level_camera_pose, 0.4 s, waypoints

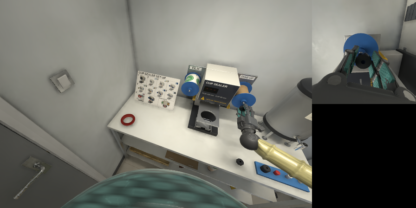R 564 552 488, 37 1 93, -31 94 12, 39. Base. Camera 841, 0 72 70, 100 0 0
R641638372537501593469594512039 B500500500

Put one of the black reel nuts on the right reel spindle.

R642636373538500592468594513000
